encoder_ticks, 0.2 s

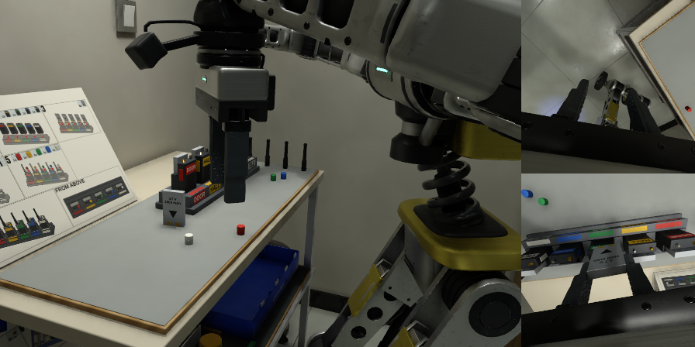R joints 109 64 -102 105 -80 93 -125, 424 -307 1000, 0 1 -100, 25 97 1, 44. L joints 101 77 -82 118 -78 105 62, 350 335 1039, 0 0 -100, 33 -94 0, 54. Torso joints 394. Base. Camera 312 781 1180, 0 -96 -28, -100 -2 4
3287,2771,887,3240,1134,3101,624,44,3199,2928,1117,3390,1155,3246,2752,54,394,0,0,2048

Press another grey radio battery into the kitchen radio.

3286,2825,895,3181,1114,3128,546,34,3198,2927,1117,3390,1155,3247,2752,54,394,0,0,2048
